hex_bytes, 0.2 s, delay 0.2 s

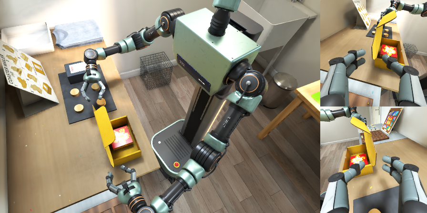R -281 842 633, 19 34 -92, -98 3 -19, 39, tips 0 -29 145, 12 28 146, -12 28 146. L -115 841 251, -55 34 77, 81 -3 59, 38, tips 0 28 145, 12 -27 146, -12 -27 146. Base. Camera 1028, 6 82 58, 100 -7 0

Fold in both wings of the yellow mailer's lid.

8018048AF800800800BC880082F8038007DA7FB8007DA7FB8047FC8AF800800800BD98007D27F88008327F880081C7FF800800800
